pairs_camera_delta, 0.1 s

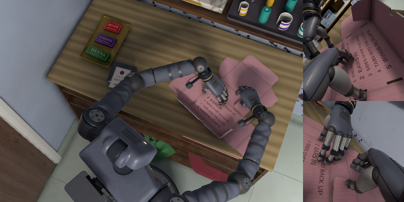R 424 -13 1839, -11 0 99, -35 -94 -4, 30, tips 15 25 125, 21 70 126, 4 70 125, -12 71 122, -27 72 109. L 300 -19 1874, 6 38 92, -76 -57 29, 93, tips 15 8 124, 21 -97 125, 4 -103 124, -12 -99 122, -28 -99 105. Base. Camera 1749, -4 -38 -92

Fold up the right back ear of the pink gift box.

R: position x=+2 y=+0 z=+5 rotation rx=-0.2 ry=+0.1 rz=+0.0 grip=-1 thumb thumb_x=+1 thumb_y=+1 thumb_z=+0 index index_x=+0 index_y=+0 index_z=+0 little little_x=+0 little_y=+0 little_z=+0 | L: position x=-2 y=+8 z=+23 rotation rx=-0.1 ry=-1.1 rz=+0.6 grip=-15 thumb thumb_x=+0 thumb_y=-11 thumb_z=+2 index index_x=+0 index_y=+3 index_z=+1 middle middle_x=+0 middle_y=+4 middle_z=+1 ring ring_x=+0 ring_y=-1 ring_z=+0 little little_x=+0 little_y=+0 little_z=+0 | base forward=+0 left=+0 turn_left=+0.0
